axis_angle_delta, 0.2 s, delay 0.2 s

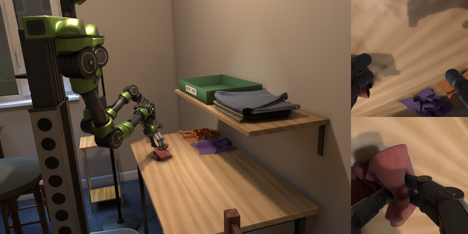R 401 119 65, 42 -44 -80, 45 -66 60, 7, tips 0 -24 144, 12 0 146, -12 1 146. L 355 397 140, 24 -26 -94, 69 73 -2, 90, tips 0 54 145, 12 -54 146, -12 -53 147. Base. Camera 322 -1433 670, 11 96 -27, 99 -13 -6

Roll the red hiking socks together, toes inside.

right position: -1.3 2.2 -2.0; rotation: -0.81 -0.58 0.13 11.5; gripper: 0.0; thumb: 0.0 0.7 -0.2; index: 0.0 -0.8 -0.3; middle: 0.0 -0.6 -0.3
left gripper: 9.0; thumb: 0.0 0.0 0.0; index: 0.0 0.0 0.0; middle: 0.0 -0.1 -0.1
base: 0.0 0.0 0.0
